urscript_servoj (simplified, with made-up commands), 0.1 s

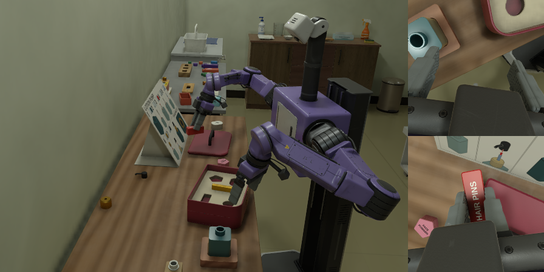R joints 127 87 65 136 -65 -94 64, 429 -285 929, 37 9 -92, 23 -97 0, 24. L joints 150 98 52 129 -38 -117 25, 386 335 961, 18 -23 -96, -77 -63 1, 94. Torso joints 643. Base. Camera 724 1369 1617, -18 -90 -40, -98 19 3
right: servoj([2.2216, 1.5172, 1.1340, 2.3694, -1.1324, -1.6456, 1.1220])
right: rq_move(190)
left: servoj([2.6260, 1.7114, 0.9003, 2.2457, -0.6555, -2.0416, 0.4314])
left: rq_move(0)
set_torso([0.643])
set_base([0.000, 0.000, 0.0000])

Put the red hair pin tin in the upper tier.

right: servoj([2.1990, 1.2612, 1.1386, 2.3548, -1.1397, -1.4808, 1.1307])
right: rq_move(211)
left: servoj([2.6259, 1.7124, 0.9003, 2.2455, -0.6550, -2.0417, 0.4308])
set_base([0.000, 0.000, -0.0002])
